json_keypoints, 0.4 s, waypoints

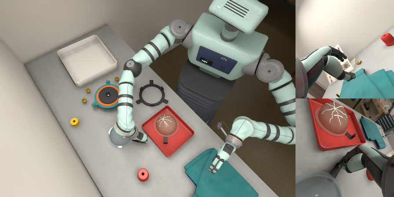R 601 -149 23, 5 -19 -98, -25 95 -20, 0, tips 13 32 104, 18 43 105, 4 44 104. L 564 200 168, 55 -5 -83, -83 7 -55, 50, tips 13 -8 104, 18 -70 106, 3 -71 105. Base. Camera 820 26 979, -41 -24 -88, -52 85 1
{"right": {"points": [595.1, -125.7, 140.5, 603.8, -158.2, 24.9, 598.9, -139.3, 20.9], "thumb": [13.1, 32.4, 103.7], "index": [17.8, 43.4, 105.0], "middle": [3.9, 44.2, 104.4]}, "left": {"points": [498.0, 205.7, 268.1, 534.6, 202.3, 148.6, 593.0, 197.0, 187.3], "thumb": [12.9, -7.6, 104.3], "index": [17.9, -70.4, 105.5], "middle": [3.4, -70.7, 104.8]}, "base": [0.0, 0.0, 0.000]}

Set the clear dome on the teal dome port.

{"right": {"points": [594.1, -121.7, 190.2, 603.8, -158.1, 75.8, 598.8, -139.3, 71.2], "thumb": [19.9, 72.0, 75.7], "index": [15.4, 16.4, 87.4], "middle": [4.4, 31.1, 97.0]}, "left": {"points": [498.0, 205.7, 268.1, 534.5, 202.2, 148.5, 593.1, 197.0, 187.3], "thumb": [12.6, -7.0, 105.0], "index": [17.9, -70.1, 105.5]}, "base": [0.1, 0.0, 0.000]}
